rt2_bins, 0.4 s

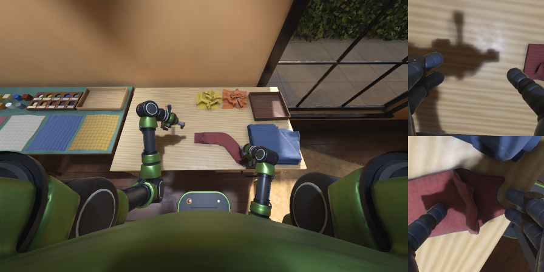R 362 -245 828, 1 0 -100, -90 -43 -1, 65, tips 0 -42 146, 12 40 147, -12 40 147. L 523 177 932, 20 0 -98, -1 -100 0, 71, tips 0 44 146, 12 -44 147, -12 -44 147. Base. Head 0 62. Camera 96 0 1625, 47 0 -88, 0 -100 0

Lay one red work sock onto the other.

0 131 129 122 128 125 130 120 128 128 128 128 128 128 128 128 128 128 128 128 128 128 128 110 128 128 128 128 128 128 128 128 128 128 128 128 128 128
